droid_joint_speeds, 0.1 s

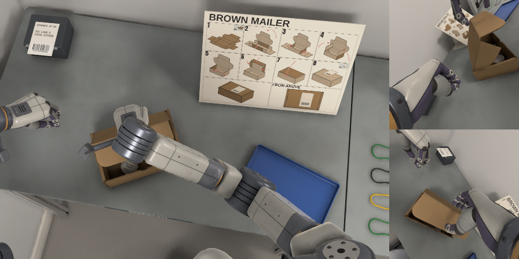R joints 38 -7 -45 101 0 -111 44, 508 65 228, -9 0 -100, 100 1 -9, 56, tips 15 11 124, 21 83 125, 4 83 125, -13 83 121, -27 85 109. L joints 48 37 -34 62 95 -77 -71, 631 257 161, 5 -21 -98, -27 94 -21, 0, tips 15 -42 124, 24 -50 125, 7 -51 125, -10 -41 60, -21 -40 55. Torso joints 840. Camera 129 4 1245, 32 -9 -94, -29 -96 -1

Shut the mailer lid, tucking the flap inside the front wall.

[-0.01, 0.01, 0.00, 0.04, 0.00, -0.02, 0.00, 0.41, 0.000, 0.000, 0.000, 0.000, 0.000, 0.000, 0.000, 0.000, 0.000, 0.000, 0.000, 0.000, 0.000, 0.000, 0.000, -0.02, 0.02, 0.00, 0.06, 0.00, 0.01, 0.03, 1.00, 0.000, 0.000, 0.000, 0.000, 0.000, 0.000, 0.000, 0.000, 0.000, 0.000, 0.000, 0.000, 0.000, 0.000, 0.000, 0.000]
